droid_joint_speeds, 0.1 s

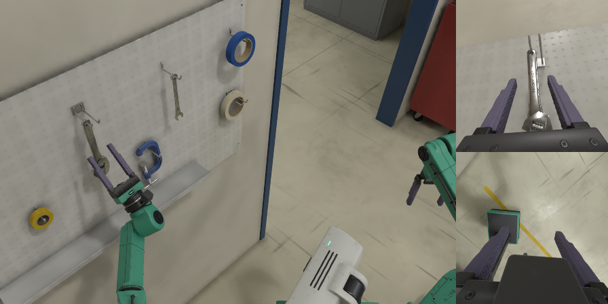R joints -26 139 42 73 131 -106 18, 459 -338 1248, 0 0 -100, 0 -100 0, 80. L joints 54 100 -53 91 -50 -59 -53, 449 587 1440, 44 54 72, 77 -64 1, 53. Torso joints 788. Camera -367 233 2291, 70 1 -71, 2 -100 0

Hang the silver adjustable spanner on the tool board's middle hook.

[-0.01, 0.01, 0.00, -0.01, 0.00, 0.00, 0.00, 0.00, 0.01, 0.60, -0.37, 0.82, 0.27, -0.49, 0.03, 0.29, 0.000]
